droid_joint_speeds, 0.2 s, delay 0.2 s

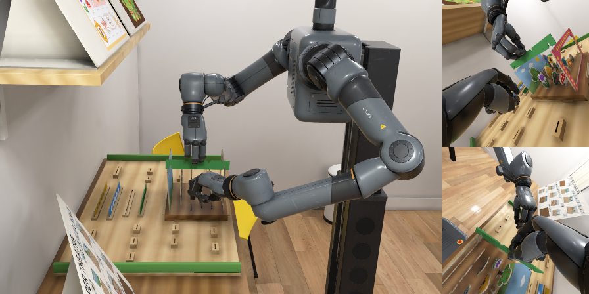R joints 48 22 -59 113 60 -82 -11, 398 115 197, 2 -19 -98, -11 97 -19, 0, tips 15 33 126, 23 44 117, 6 46 116, -12 33 67. L joints -40 45 -5 115 -55 27 80, 376 238 123, 41 -34 -85, -66 54 -53, 5, tips 19 -52 119, 26 -73 125, 6 -73 125, -12 -33 68. Torso joints 811. Base. Camera 301 1515 704, 2 -95 -31, -100 -3 3

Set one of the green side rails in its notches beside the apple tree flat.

[-0.03, 0.00, 0.05, -0.05, 0.05, 0.04, -0.02, 1.00, 0.000, 0.000, 0.000, 0.000, 0.000, 0.000, 0.000, 0.000, 0.000, 0.000, 0.000, 0.000, 0.00, 0.00, 0.00, 0.00, 0.00, 0.00, 0.00, 0.95, 0.000, 0.000, 0.000, 0.000, 0.000, 0.000, 0.000, 0.000, 0.000, 0.000, 0.000, 0.000, 0.000, 0.000, 0.000, 0.00]
